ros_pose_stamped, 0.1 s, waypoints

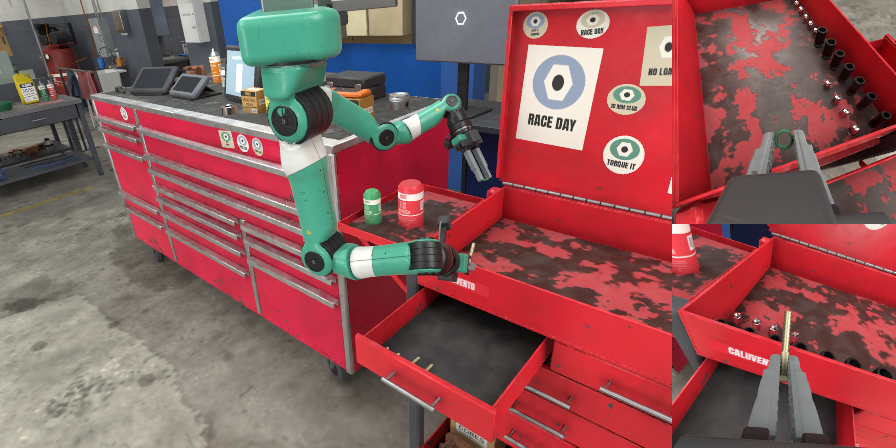R 346 -203 229, 58 61 -54, 78 -62 13, 9. L 520 151 302, 24 -62 -75, -90 -43 7, 22. Base. Camera -1 -1096 827, 5 89 -45, 99 -10 -8
right_pose: {position: {x: 0.3463, y: -0.2033, z: 0.2291}, orientation: {x: -0.777, y: -0.410, z: -0.452, w: 0.154}}
right_gripper: {position: 0.0085}
left_pose: {position: {x: 0.5199, y: 0.1512, z: 0.3023}, orientation: {x: 0.798, y: -0.486, z: 0.285, w: 0.215}}
left_gripper: {position: 0.0223}
base: {forward: 0.0000, left: 0.0000, turn_left: 0.000}

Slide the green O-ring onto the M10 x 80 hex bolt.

right_pose: {position: {x: 0.3507, y: -0.1831, z: 0.2595}, orientation: {x: -0.741, y: -0.417, z: -0.495, w: 0.177}}
right_gripper: {position: 0.0000}
left_pose: {position: {x: 0.5069, y: 0.0649, z: 0.3441}, orientation: {x: 0.742, y: -0.509, z: 0.309, w: 0.308}}
left_gripper: {position: 0.0165}
base: {forward: 0.0005, left: -0.0002, turn_left: 0.000}
